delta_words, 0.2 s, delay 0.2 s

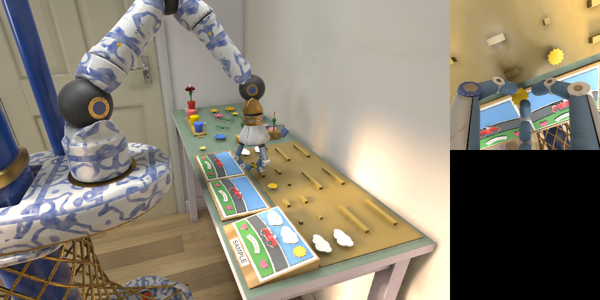R 84 435 745, 5 99 -9, -56 -5 -83, 25, tips 0 -22 132, 17 10 132, -17 10 133. Base. Camera 470, -1 44 90, 100 3 0

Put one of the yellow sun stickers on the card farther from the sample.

R left 53 down 5 away 29 tipaway 0 close 1t500500500i500500499m500500500 B500500500
